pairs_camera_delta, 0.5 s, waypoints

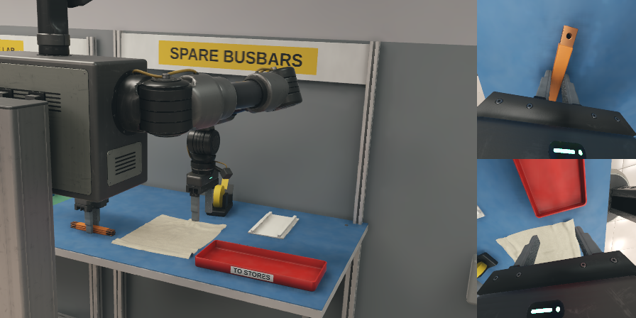R -104 153 1505, -3 97 24, -40 21 -89, 70. L -461 218 1667, -4 97 23, 38 -20 90, 21. Base. Camera 1514, 4 -97 -23

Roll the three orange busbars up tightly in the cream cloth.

R: position x=-3 y=+9 z=-4 rotation rx=+0.0 ry=-0.5 rz=-0.1 grip=-37 | L: position x=+13 y=-37 z=-11 rotation rx=+0.0 ry=+0.0 rz=+0.0 grip=-20
